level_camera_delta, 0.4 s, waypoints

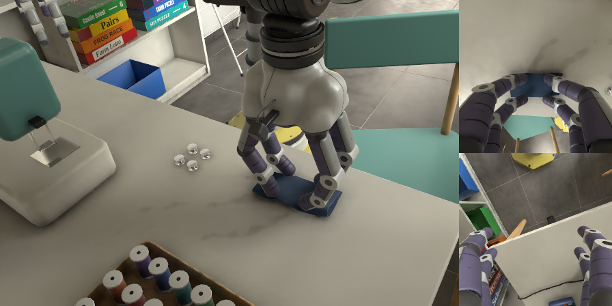R -597 382 1142, 0 100 0, 53 0 -85, 202, tips 29 -117 235, 29 116 235, -29 116 235, -29 -116 235. L 53 491 499, 0 100 0, -83 0 56, 38, tips 30 32 235, 29 -32 235, -29 -32 235, -29 32 234. Camera 516, -8 64 77, 99 13 0

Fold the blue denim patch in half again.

R500500500 L500494500500500500501t499500500i500500501m500500500r500501500
